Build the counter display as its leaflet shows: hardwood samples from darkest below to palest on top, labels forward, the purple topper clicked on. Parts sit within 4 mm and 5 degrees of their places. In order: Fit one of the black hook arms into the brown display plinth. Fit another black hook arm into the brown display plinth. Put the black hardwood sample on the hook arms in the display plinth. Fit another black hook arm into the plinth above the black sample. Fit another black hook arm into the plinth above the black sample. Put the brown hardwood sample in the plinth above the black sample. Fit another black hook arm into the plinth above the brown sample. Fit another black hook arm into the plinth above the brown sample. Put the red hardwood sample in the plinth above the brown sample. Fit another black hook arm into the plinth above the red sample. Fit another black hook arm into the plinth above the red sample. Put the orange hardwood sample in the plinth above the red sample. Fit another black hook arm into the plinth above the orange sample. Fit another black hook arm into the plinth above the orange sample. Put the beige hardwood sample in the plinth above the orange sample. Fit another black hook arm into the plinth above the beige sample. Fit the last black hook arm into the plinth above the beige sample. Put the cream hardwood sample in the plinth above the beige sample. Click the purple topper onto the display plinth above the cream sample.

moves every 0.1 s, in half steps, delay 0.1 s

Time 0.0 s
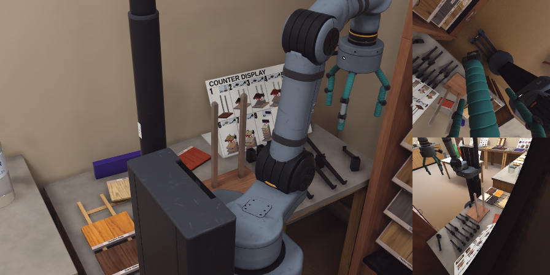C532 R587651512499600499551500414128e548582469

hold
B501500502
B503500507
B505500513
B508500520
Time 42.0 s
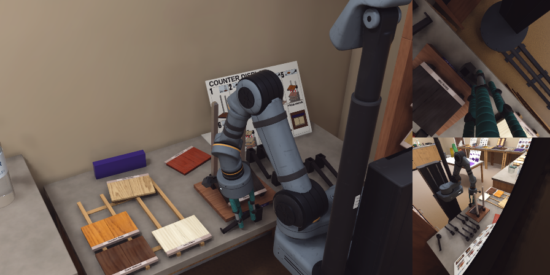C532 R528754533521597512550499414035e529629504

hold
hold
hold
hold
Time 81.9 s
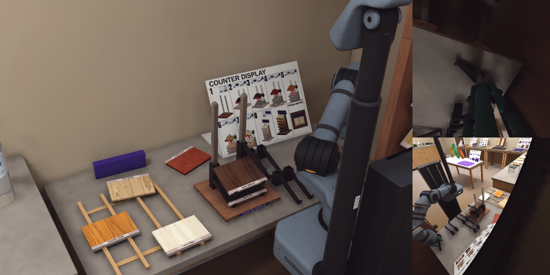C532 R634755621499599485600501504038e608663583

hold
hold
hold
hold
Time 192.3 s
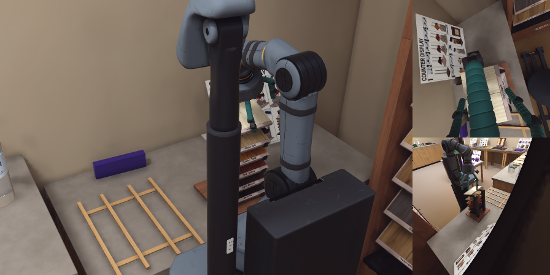C532 R534679570524583550584507447126e548609484

R498516499
R500508500
R500504500
hold
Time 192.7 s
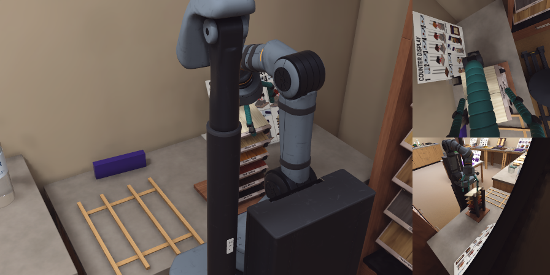C532 R534682571524583550584507447126e547609485

R500502500
hold
hold
R500500500498500499515
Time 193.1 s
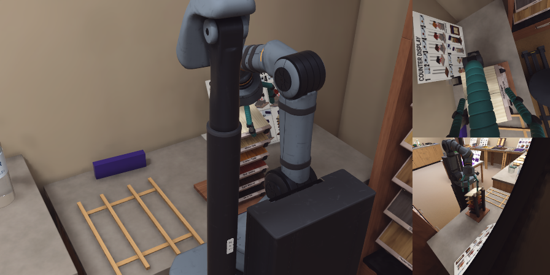C532 R534682571524583550584508447126e547609485

R501498498
hold
R501494498
R504482495
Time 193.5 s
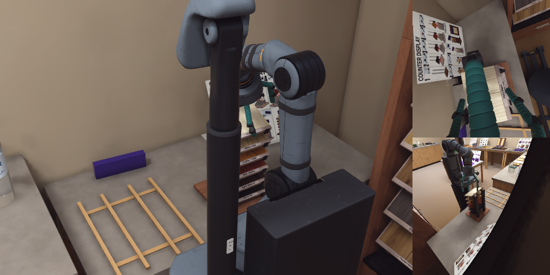C532 R534682571524584549584507447128e547609485

R505472491
R506470490
R505474491
R501484496
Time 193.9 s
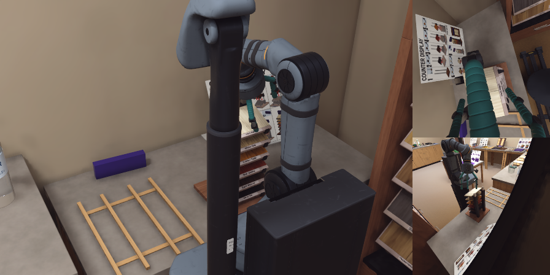C532 R535676569524584550584507447128e549609482

hold
hold
hold
R481490495498494499467
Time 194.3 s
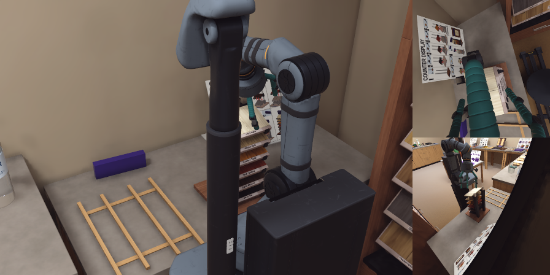C532 R535675568524584549584507447128e549609482

R455478489496486499500
R424470486494476498500
R402470488492468499500
R386482496490462498500
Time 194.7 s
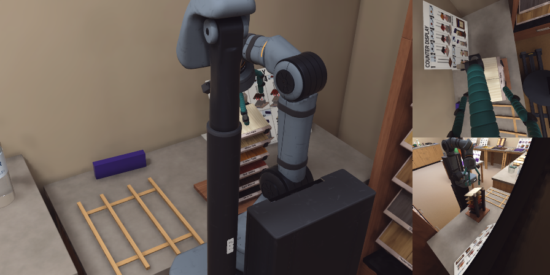C532 R523670566518585550591505459112e547609482

R377498508489458496500
R379522524490456494500
R385542537491458495500
R398556546493460497500e441518563
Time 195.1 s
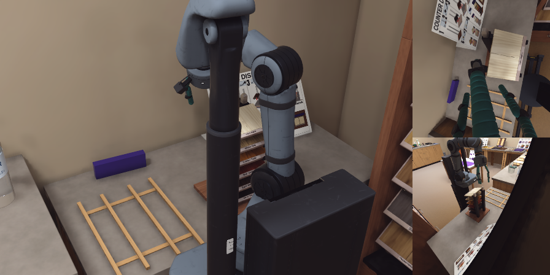C532 R497672568506589546599499489095e537609491

R406566554493462497500
R414574555495464496500
R412578556495464496500
R413578552495464496500
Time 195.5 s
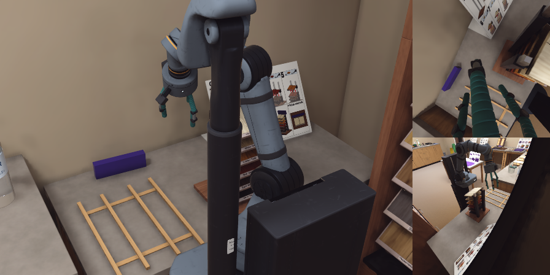C532 R479684578499591541599495513095e522614506

R415578549495464496500
R416580545497464497500
R413584541498464495500
R413586537498466495500
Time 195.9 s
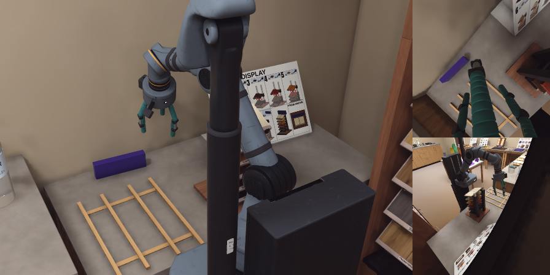C532 R457704588492594534590492543095e506624519

R413586535498466495500
R414586533500466494500
R416588530500464494500
R420584525500466494500
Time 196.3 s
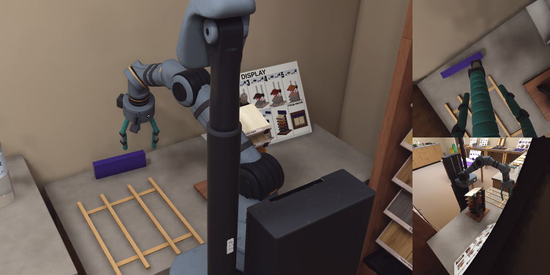C532 R438723595489595529575488565095e489638531

R429576524500472494500
R445558520501478496500
R464540516501484498500
R486518509
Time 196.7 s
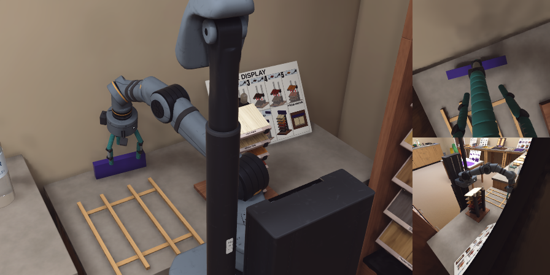C532 R424738598488596525560486579095e474654537

R496504505
hold
hold
hold
hold
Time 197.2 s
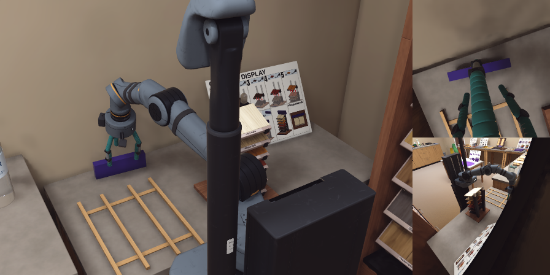C532 R422739599488596526559486580095e472657538

R500518506
R496536509
R495548513
R494550515500498500500
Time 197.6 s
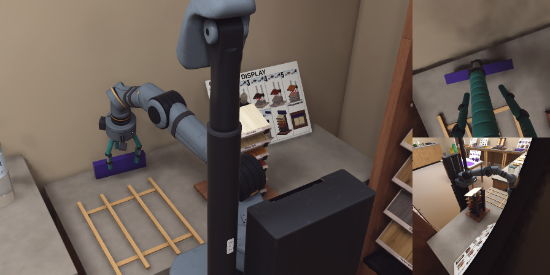C532 R422744600488596525559486580095e471660539

R495544513
R494534510
R497520507
R499510504503500499460
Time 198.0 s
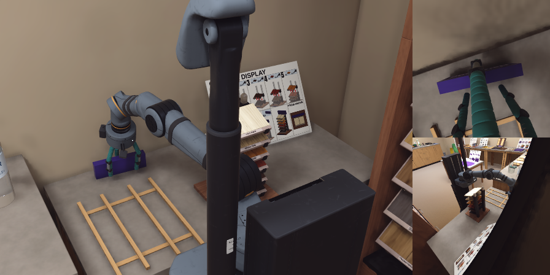C532 R421753603488596525558487580095e468668541

R499504502501500498460
R499504502500500500460
R499502502500500500460
R502500501500500500460
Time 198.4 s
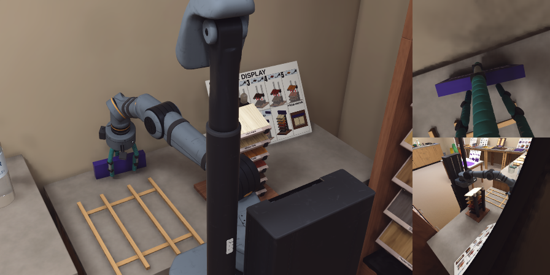C532 R421754603488596525558486580075e467670542

R500498500500500500460
R500500500500500500468
hold
R500502500
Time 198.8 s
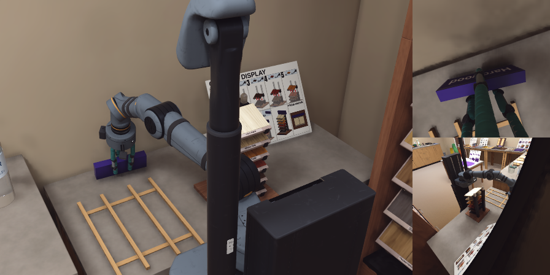C532 R421754603488596525558486580043e467670542

hold
hold
hold
R500500500
R500488500e504494500
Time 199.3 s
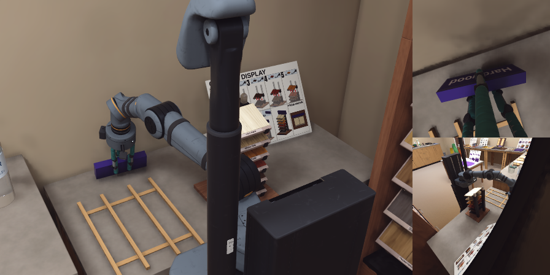C532 R421754603488596525558486580041e468670542

R500470500e504476501
R500454500e502458501
R500446500e500448500
R500444500e501448498
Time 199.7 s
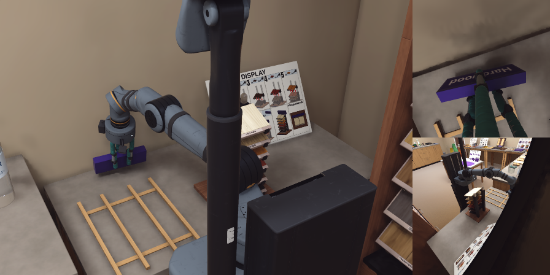C532 R421748603488596525558486580041e468665542

R500456500e501458498
R500464500e500464500
R499468502e500466500
R500480500e500476500
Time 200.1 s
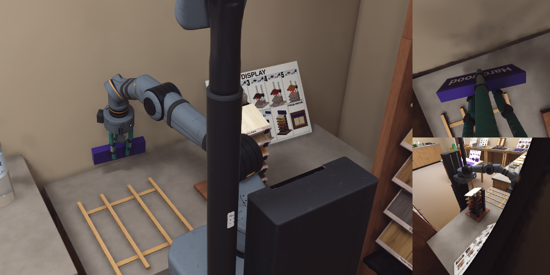C532 R421737603488596525558486580041e468655542

hold
hold
hold
hold
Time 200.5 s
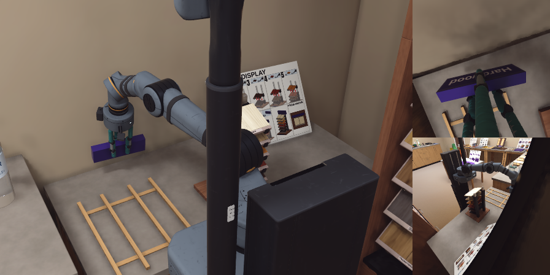C532 R421736603488596525558486580041e468652542

R514484497500514500500
R530468494497530501500
R547452490496542500500
R558444488494550500500
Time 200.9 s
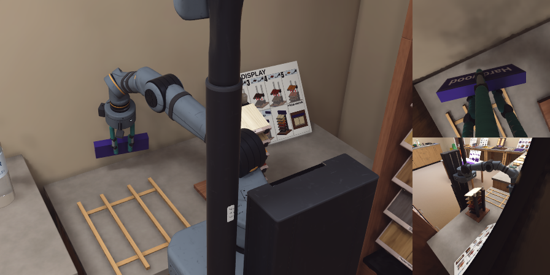C532 R425731603492596526569487571041e469648541

R561442487494556500500
R561440485494558500500
R561440485494558500500
R561440485494556500500
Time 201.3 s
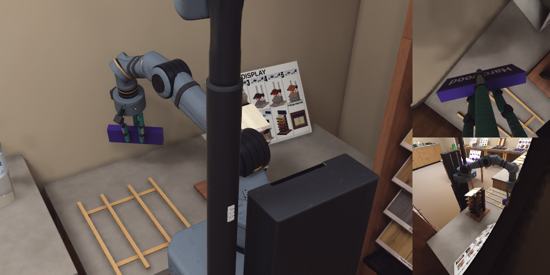C532 R438718600502597524592489537041e475637539

R561440485494556500500
R561442485494558500500
R561442485493558502500
R560442484495556502500
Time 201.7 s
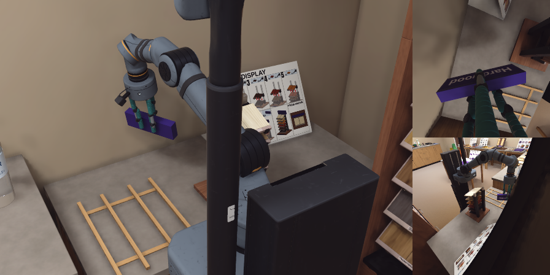C532 R452705597510598517599491495041e480628538

R560442484495556502500
R561442485497558503500
R560442484497558503500
R561442485495558502500
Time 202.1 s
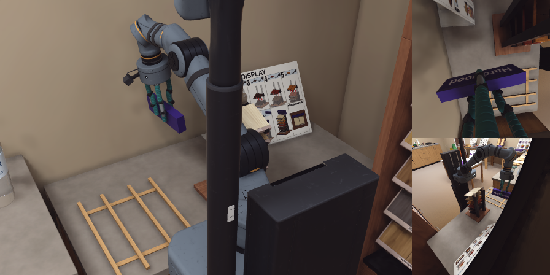C532 R464693595513599510589493454041e487621538

R560442484494556504500e534484507
R557442486496556505500e536484506
R559442486499558504500
R560444484500558504500
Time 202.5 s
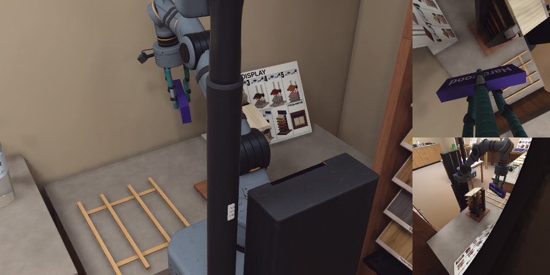C532 R477680592512599502561495421041e494616538

R557446486500556504500
R560450484500556504500
R563454486500558504500
R563458486500556504500
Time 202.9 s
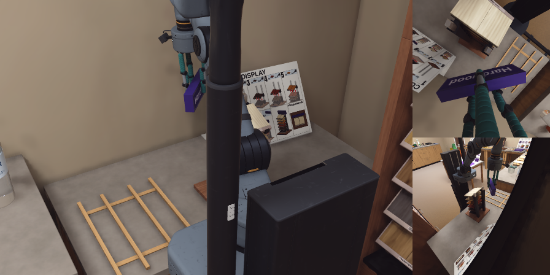C532 R490668589508600499522497403041e503611537

R563464486500556504500
R563472486500556504500
R566482485500556504500
R564490484501554503500
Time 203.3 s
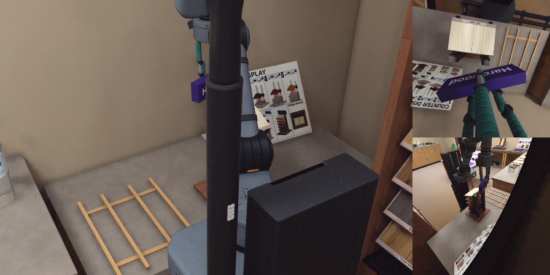C532 R504661587503600498480498402041e512607534

R556498487501544503500
R540504492502530501500
R520506497502516501500
hold
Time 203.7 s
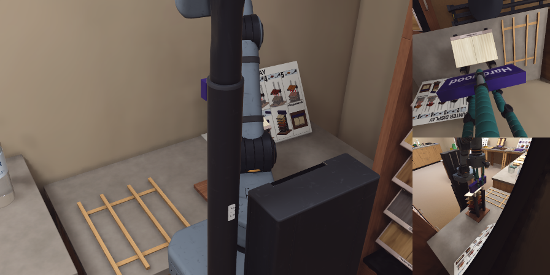C532 R515661585501600498452499412041e520603530

hold
hold
R497514503499500497500e504502501
R498530506
R500536506
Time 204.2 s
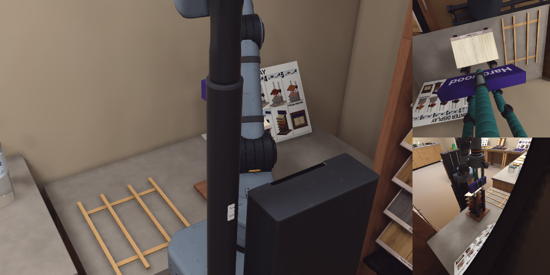C532 R515662585502600498451499413041e521602529

R499534502
R500532500
R500530500
R500522500
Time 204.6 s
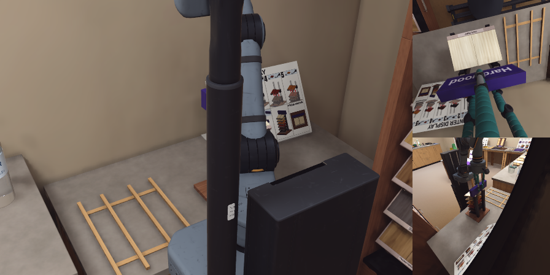C532 R515670585502600498451499413041e521602529

R498516499500498500500
R500510500
R498510499
hold
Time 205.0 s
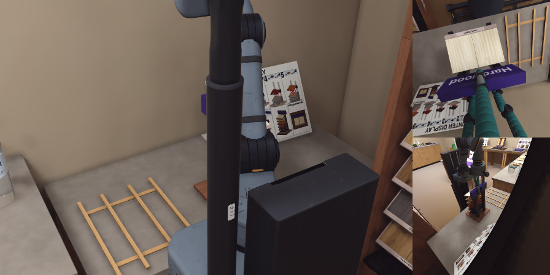C532 R515674585502600498452499413041e521602528

hold
R498504499
R498498499
hold
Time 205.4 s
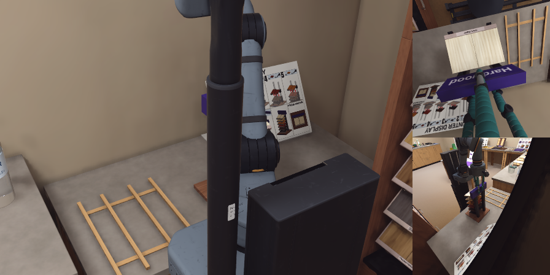C532 R515674585501600498452499413041e521602528

hold
R498498499499500497527
hold
R498498499
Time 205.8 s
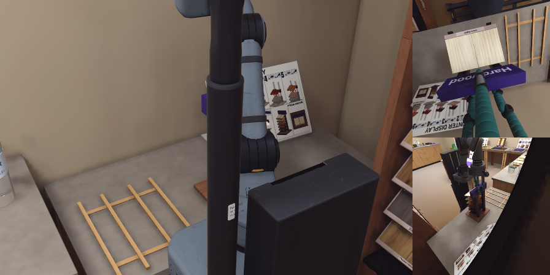C532 R515674585502600498452499413045e521602528

hold
hold
hold
hold
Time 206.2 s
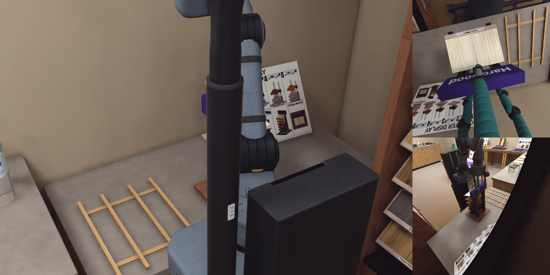C532 R515674585502600498452499412068e521602528

R500498500
R500492500
R500474500
R500452500
R503436499
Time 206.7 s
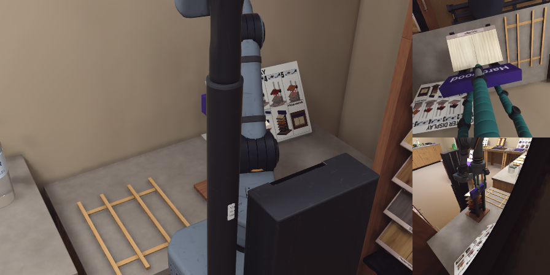C532 R515669585502600498452499413068e521602529

R505430493
R514444475500500500500
R526458454
R539466433
